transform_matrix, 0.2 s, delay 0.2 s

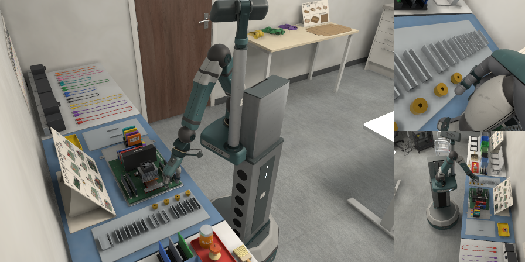R 34 475 84, 0 0 -100, -3 100 0, 25, tips 15 19 124, 16 74 125, 6 43 74. Base. Camera -748 1117 1064, 58 -59 -57, -72 -70 -1
matrix: -1.000 -0.030 0.005 0.034 -0.030 1.000 0.002 0.475 -0.005 0.002 -1.000 0.084; gripper: 0.025; thumb: 0.015 0.019 0.124; index: 0.016 0.074 0.125; middle: 0.006 0.043 0.074
base: 0.000 0.000 0.000

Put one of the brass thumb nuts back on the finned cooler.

matrix: -0.997 -0.076 0.003 0.008 -0.076 0.997 0.004 0.473 -0.004 0.004 -1.000 0.055; gripper: 0.015; thumb: 0.015 0.023 0.124; index: 0.015 0.070 0.125
